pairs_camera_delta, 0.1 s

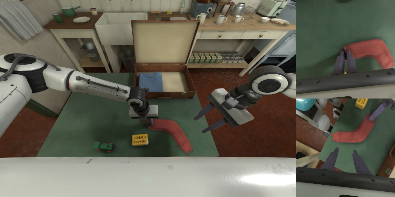R 238 115 443, -24 63 74, -33 -77 54, 50. L 12 143 565, 22 57 79, 97 -6 -22, 9. Base. Head 0 55. Camera 560, 0 -57 -82

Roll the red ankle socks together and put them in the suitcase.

R: position x=+0 y=+0 z=+0 | L: position x=+3 y=+1 z=+0 rotation rx=-0.5 ry=+1.2 rz=-0.9 grip=+1 | base forward=+0 left=+0 turn_left=+0.0
